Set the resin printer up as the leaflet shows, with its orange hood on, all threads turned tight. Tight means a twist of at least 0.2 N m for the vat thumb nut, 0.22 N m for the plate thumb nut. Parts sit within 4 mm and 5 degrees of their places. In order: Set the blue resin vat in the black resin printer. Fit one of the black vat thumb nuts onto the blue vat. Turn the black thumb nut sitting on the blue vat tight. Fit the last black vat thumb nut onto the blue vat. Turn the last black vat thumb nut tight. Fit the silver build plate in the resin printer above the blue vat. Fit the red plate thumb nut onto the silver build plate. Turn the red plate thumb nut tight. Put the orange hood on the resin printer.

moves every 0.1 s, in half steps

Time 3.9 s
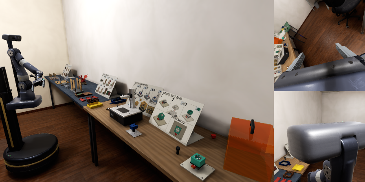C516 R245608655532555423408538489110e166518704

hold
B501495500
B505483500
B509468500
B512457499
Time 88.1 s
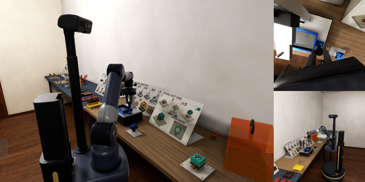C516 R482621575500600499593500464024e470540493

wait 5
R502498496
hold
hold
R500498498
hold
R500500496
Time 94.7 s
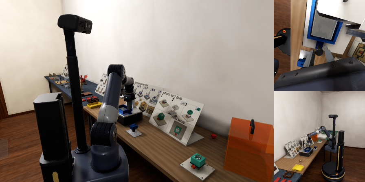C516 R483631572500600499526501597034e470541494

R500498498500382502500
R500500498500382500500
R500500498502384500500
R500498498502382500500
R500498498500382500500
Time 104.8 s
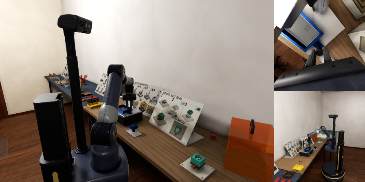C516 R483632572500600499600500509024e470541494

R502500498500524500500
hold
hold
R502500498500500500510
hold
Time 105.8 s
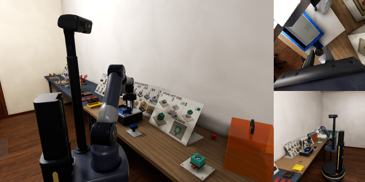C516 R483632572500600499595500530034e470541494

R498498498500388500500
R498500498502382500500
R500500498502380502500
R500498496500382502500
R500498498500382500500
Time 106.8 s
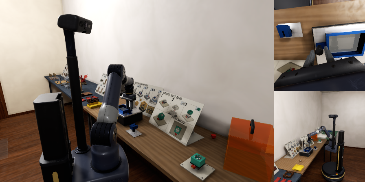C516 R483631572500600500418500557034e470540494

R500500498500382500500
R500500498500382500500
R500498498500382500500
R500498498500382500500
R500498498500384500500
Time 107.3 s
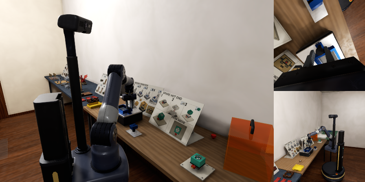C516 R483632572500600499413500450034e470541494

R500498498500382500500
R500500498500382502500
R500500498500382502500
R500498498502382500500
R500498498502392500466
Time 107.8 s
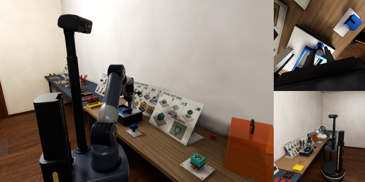C516 R483632572500600499506499400034e471541494

R500498498500430500500
R500498498500476500500
hold
R500498498500508500500
R500498498500550500500
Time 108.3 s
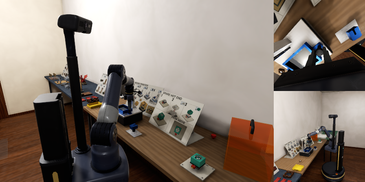C516 R483632572500600499519499402024e470541494

R500498498500596498500
R500498498500614498500
R500498500500618500500
R500498500500618500500
R500498500500616500500
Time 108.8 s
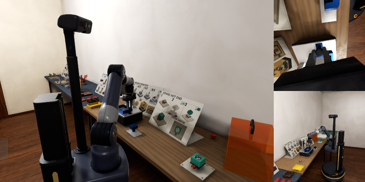C516 R483632571500600499423499436024e470541494

R500498500500618500500
R500498500500620500500
R500498500500616500500
R502498500500616498500
R502498500500620498500
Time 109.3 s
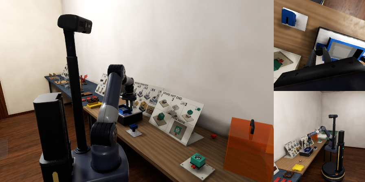C516 R483632571499600499410500543024e470541494

R502498500500618498500
R502498500500616498500
R502498500500618498500
R504498500498618498500
R504498500498616498500
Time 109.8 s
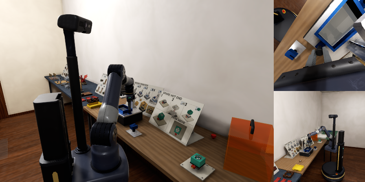C516 R482632572499600499499501600024e470540494

R504498500498618498500
R504498498498618498500
R502498498498620498500
R502498498498618500500
R502498498500616500500
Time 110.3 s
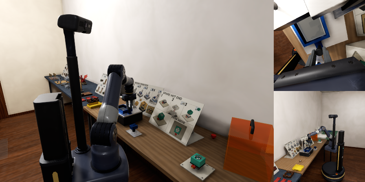C516 R483632572500600499584501554024e470541494

R502498498500608500500
R502498498500568500500
hold
hold
hold
R502498498500500500510
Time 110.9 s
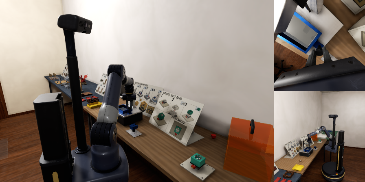C516 R483632572500600499600500504024e470541494

hold
hold
hold
R498500498500472500500
R498500498500426500500
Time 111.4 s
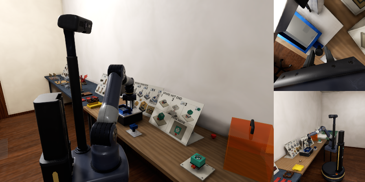C516 R483632572500600499600500507034e470541494

R500498498500394500500
R500498498500384500500
R500498496502384500500
R500498498502384502500
R500498498500382502500
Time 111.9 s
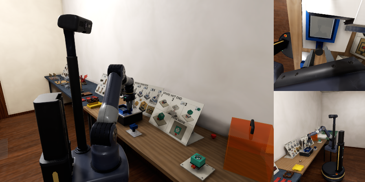C516 R483632572500600500538501593034e470541494

R500500498500382500500
R500498498500384500500
R500498498500384500500
R500500498502382500500
R500498498502380500500
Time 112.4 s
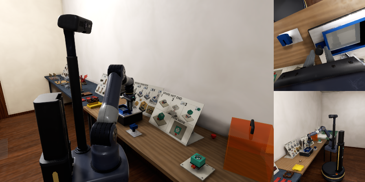C516 R483632572500600499433500575034e470541494

R500498498500382500500
R500498498500384500500
R498498498500384500500
R500498498500384500500
R500500498500382500500
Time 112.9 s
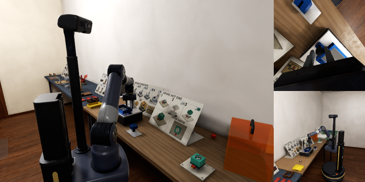C516 R483632572500600499404500473034e470541494

R500500498500382502500
R500498498500382502500
R500498498502384500500
R500498498502382500500
R500498496500384500500
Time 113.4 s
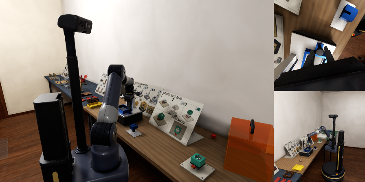C516 R483632572500600499471499404034e471541494

R500498498500384500500
R500498498502382500500
R500500498502384500500
R500498498500382500500
R500498498500410500466
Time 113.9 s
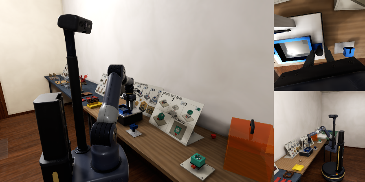C516 R483632572500600499581499441034e470541494

R500498498500458500500
hold
hold
hold
hold
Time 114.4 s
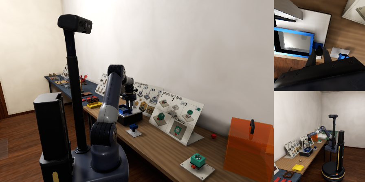C516 R483632572500600499590499457024e470541494

R500498496500550500500
R500498496500598500500
R500498498500614500500
R500498498500612500500
R500498498500614500500
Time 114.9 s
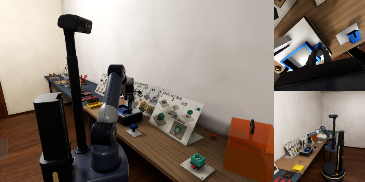C516 R483632572500600499523499403024e471541494

R500498498500614500500
R500498498498616500500
R500498500498614500500
R500498500498614500500
R500498500498616500500
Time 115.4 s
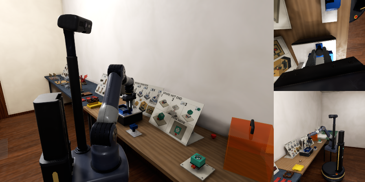C516 R483632571500600499424499436024e470541494

R500498500500614500500
R500498502500614500500
R500498502500614500500
R502498502500614500500
R502498502500612498500
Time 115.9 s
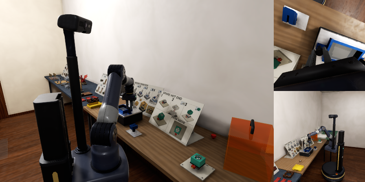C516 R483632571499600498408500538024e470541494

R502498502500614498500
R502498502500614498500
R504498500500614498500
R504498500500614496500
R504498500498612496500
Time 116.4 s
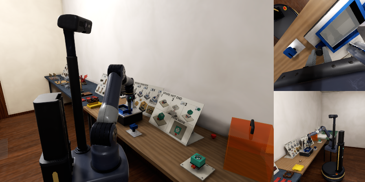C516 R482632572499600499490501599024e470541494

R504498500498614498500
R504498500498616498500
R504498498498610498500
R504498498500602498500
R504498498500580500500
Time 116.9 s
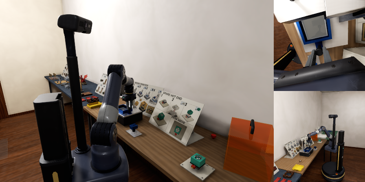C516 R483632572500600499579501562025e470541494

R502498498500552500500
R500498500500528500500
hold
hold
R502498500502500498516
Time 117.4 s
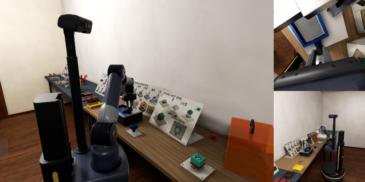C516 R483632571499600499588501548024e471541494

hold
hold
R500500498500500500500
hold
hold
hold
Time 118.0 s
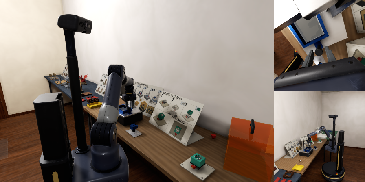C516 R483632572500600499588501548040e470541494

R500470498500496500500
R500446496500488500500
R501446486502460498500
R500460476504430494505
R500474468504416494500
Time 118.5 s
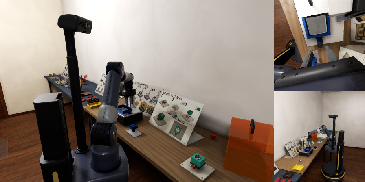C516 R483621568502600502564497577045e469536489

R500486464503412492506
R502494464503414492500
R502498466503412492505
R502502466501412490500
R502502468501412488504
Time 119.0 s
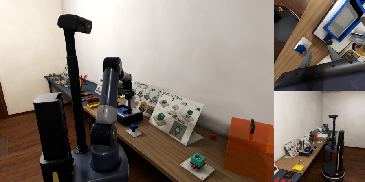C516 R484621559507599507485494599059e467529479

R502504470501414488500
R502504470499414488504
R502506470499414486500
R502506472499414486504
R502506472497414486500
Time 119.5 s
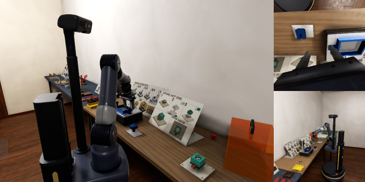C516 R484622552511598514416501555067e466525470

R502508472495416484503
R502510472493416482500
R502510472491414481500
R502510472489414481500
R502510470487414481500
